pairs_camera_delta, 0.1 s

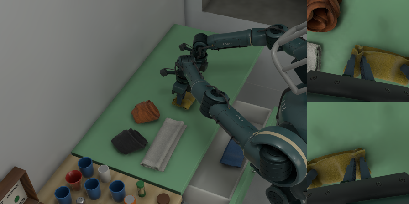R 175 -99 2073, -7 66 74, 49 -63 60, 12. L 113 -10 1986, -7 67 74, 46 -64 62, 16. Base. Camera 2174, -8 -72 -68

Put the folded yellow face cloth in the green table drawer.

R: position x=+2 y=-7 z=-8 grip=-3 | L: position x=+1 y=-5 z=-8 rotation rx=+0.0 ry=+0.1 rz=-0.1 grip=-6 | base forward=+0 left=+0 turn_left=+0.0
